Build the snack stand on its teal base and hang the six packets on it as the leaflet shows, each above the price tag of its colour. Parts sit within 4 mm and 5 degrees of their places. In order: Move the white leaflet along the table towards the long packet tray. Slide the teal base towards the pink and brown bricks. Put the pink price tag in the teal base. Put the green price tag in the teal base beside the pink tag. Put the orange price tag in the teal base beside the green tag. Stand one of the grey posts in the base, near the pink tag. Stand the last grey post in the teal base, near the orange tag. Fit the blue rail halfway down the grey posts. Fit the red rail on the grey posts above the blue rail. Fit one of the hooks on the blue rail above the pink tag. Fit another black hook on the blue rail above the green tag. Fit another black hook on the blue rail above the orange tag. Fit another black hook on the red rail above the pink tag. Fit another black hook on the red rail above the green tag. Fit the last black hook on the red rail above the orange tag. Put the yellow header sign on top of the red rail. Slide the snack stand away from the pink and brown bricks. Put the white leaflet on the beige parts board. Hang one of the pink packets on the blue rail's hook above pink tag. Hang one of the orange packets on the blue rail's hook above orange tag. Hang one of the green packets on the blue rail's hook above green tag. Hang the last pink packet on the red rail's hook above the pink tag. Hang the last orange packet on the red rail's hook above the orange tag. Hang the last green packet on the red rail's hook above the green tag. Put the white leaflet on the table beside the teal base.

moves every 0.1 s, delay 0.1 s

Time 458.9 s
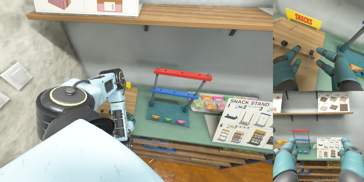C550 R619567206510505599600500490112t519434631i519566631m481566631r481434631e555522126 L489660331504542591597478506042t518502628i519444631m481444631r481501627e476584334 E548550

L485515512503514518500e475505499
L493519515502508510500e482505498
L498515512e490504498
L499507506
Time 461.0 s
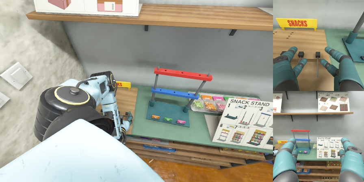C550 R619567206510505599600500490112t519434631i519566631m481566631r481434631e555522126 L485667336511540591599499489076t518529635i519437631m481462633r481514630e466587333 E548550

Lt500530496i500493498m500515499
Lt500526494i500493498r500502500
Lt500521494i500493497m500505499
Lt500514495i500495498
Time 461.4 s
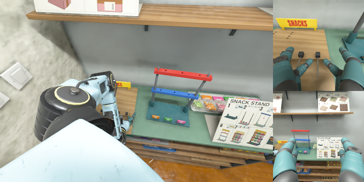C550 R619567206510505599600500490112t519434631i519566631m481566631r481434631e555522126 L485667336511540591599499489112t518564631i519429629m481478632r481521631e466587333 E548550

hold
hold
L499502504
L500505509e493498501
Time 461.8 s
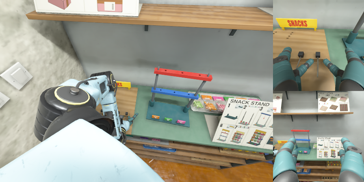C550 R619567206510505599600500490112t519434631i519566631m481566631r481434631e555522126 L485667336511540591599499489112t518574627i519425627m481479631r481521631e466587333 E548550

L500506514e488498500
L500507515499500500500e485498500
L499506515e486498500
L500505512e489498500
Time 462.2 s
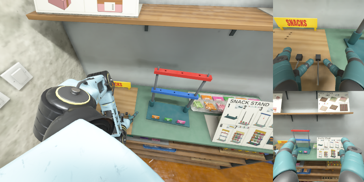C550 R619567206510505599600500490112t519434631i519566631m481566631r481434631e555522125 L485670341510540591599499489112t518575627i519425627m481479631r481521631e463586333 E548550

L500503508
hold
hold
hold
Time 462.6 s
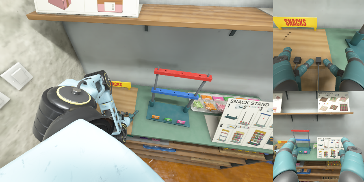C550 R619567206510505599600500490112t519434631i519566631m481566631r481434631e555522125 L486671344511541591599499489112t518575627i519425627m481479631r481521631e460586333 E548550

Lm500508500r500492500
Lr500491500
Lm500509500r500491500
hold
Lm500507500r500494499
